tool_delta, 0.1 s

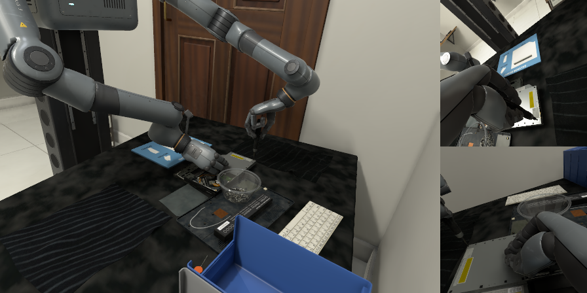R 40 428 750, 64 63 45, 58 -1 -82, 0, tips 17 39 122, 24 50 125, 6 44 71, -13 40 63. L 152 340 814, -6 100 -5, 98 5 -20, 7, tips 17 -34 123, 24 -57 124, 6 -59 124, -14 -43 56. Base. Camera 960, 3 44 90, 100 -7 0

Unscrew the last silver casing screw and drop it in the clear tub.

R498500501500500500500t498501500i500502500m500500501r500500500 L500500500500500500493t505465483i499519492m500520488r500500500 B500500500
